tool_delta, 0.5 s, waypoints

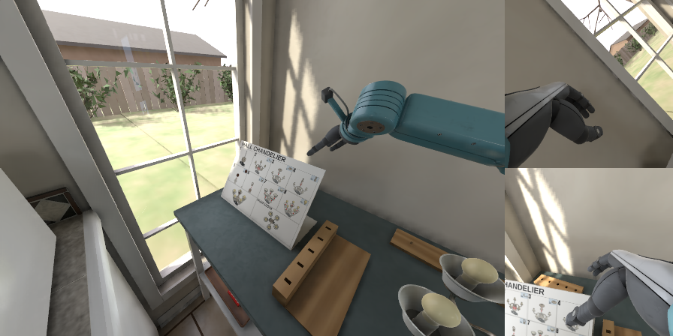R 210 189 472, -41 75 51, 80 3 60, 89, tips 15 -5 124, 21 98 125, 4 99 125. L -582 -165 166, -18 82 54, 26 57 -78, 30, tips 16 -24 124, 21 -69 125, 4 -69 125. Base. Head -18 28. Camera 535, 0 48 88, 100 0 0

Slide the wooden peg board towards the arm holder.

R491488510499502499501t500499500i500499500m500500500 L500500500t500500500i500500500m500500500
